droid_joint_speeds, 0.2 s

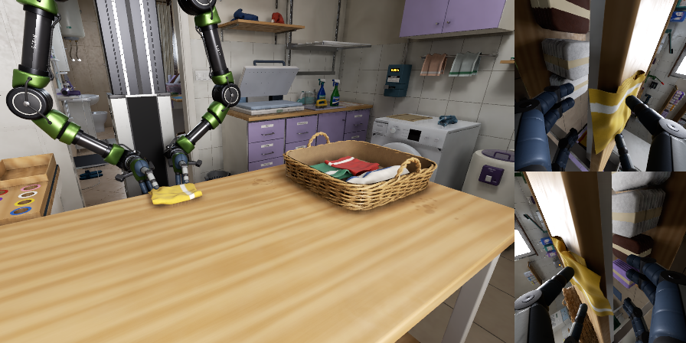R joints -86 -26 78 -105 -85 -45, 313 -62 866, 83 19 -52, -53 0 -85, 75, tips 0 -47 146, 12 45 147, -12 45 146. L joints -87 -23 77 -102 -87 -48, 312 41 865, 83 -16 -53, 54 0 84, 73, tips 0 46 145, 12 -45 146, -12 -45 146. Torso joints 773. Base. Camera 1187 -195 1263, -79 49 -36, 53 85 0

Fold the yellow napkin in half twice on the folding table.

[0.13, -0.05, 0.14, -0.04, 0.14, -0.07, 0.47, 0.000, 0.007, 0.000, 0.000, -0.009, 0.000, 0.000, -0.010, 0.000, 0.14, -0.04, 0.12, -0.05, 0.14, -0.06, 0.48, 0.000, -0.011, 0.003, 0.000, 0.009, 0.000, 0.000, 0.009, 0.000, 0.000, 0.000, 0.000, 0.00]
